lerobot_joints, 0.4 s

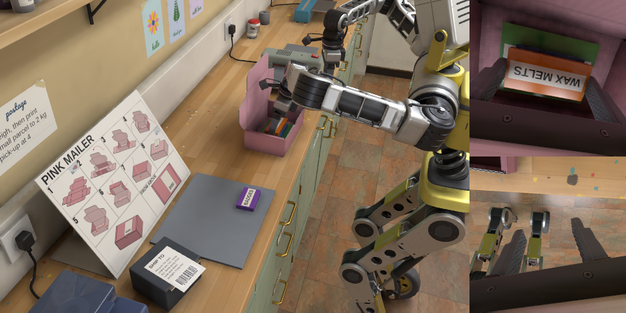R joints 117 44 -103 116 -70 88 -131, 377 -154 152, 0 0 -100, 33 -94 0, 60. L joints 105 14 -112 90 -89 68 -105, 492 23 49, 24 0 -97, -1 -100 0, 99. Torso joints 373. Base. Camera 132 1244 862, 31 -74 -60, -92 -39 0
{"right_j1.pos": 116.9, "right_j2.pos": 44.2, "right_j3.pos": -102.7, "right_j4.pos": 115.5, "right_j5.pos": -70.2, "right_j6.pos": 87.7, "right_j7.pos": -130.7, "right_grip.pos": 54, "left_j1.pos": 105.2, "left_j2.pos": 14.1, "left_j3.pos": -112.3, "left_j4.pos": 90.3, "left_j5.pos": -88.5, "left_j6.pos": 68.0, "left_j7.pos": -104.8, "left_grip.pos": 90, "t1.pos": 372.6, "forward.pos": 0.0, "left.pos": 0.0, "turn_left.pos": 0.0}

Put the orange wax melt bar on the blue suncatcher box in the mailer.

{"right_j1.pos": 116.9, "right_j2.pos": 44.2, "right_j3.pos": -102.7, "right_j4.pos": 115.6, "right_j5.pos": -70.2, "right_j6.pos": 87.7, "right_j7.pos": -130.7, "right_grip.pos": 54, "left_j1.pos": 105.3, "left_j2.pos": 14.3, "left_j3.pos": -112.3, "left_j4.pos": 90.6, "left_j5.pos": -88.5, "left_j6.pos": 68.1, "left_j7.pos": -104.8, "left_grip.pos": 84, "t1.pos": 372.7, "forward.pos": 0.0, "left.pos": 0.0, "turn_left.pos": 0.0}
